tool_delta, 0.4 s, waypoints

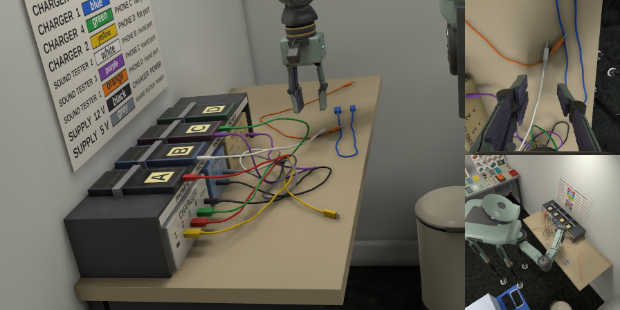R 93 464 1370, 0 100 0, 93 0 -36, 42. Base. Camera 1360, -6 38 92, 99 17 0

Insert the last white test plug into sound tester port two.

R529508524500501521500 B500500500
